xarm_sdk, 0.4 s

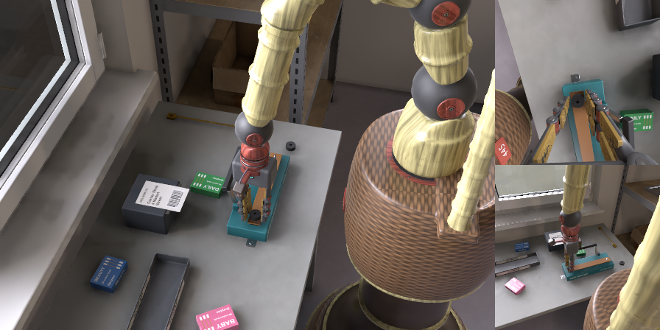R 410 82 824, 0 0 -100, 98 -20 0, 34. Camera 233 1126 2098, 13 -68 -72, -99 -17 -1
arm.set_servo_cartesian([410.0, 81.9, 823.5, -179.7, -0.1, 78.2])
arm.set_gripper_position(217)

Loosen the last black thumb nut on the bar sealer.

arm.set_servo_cartesian([410.0, 81.8, 823.9, -179.7, 0.0, 52.7])
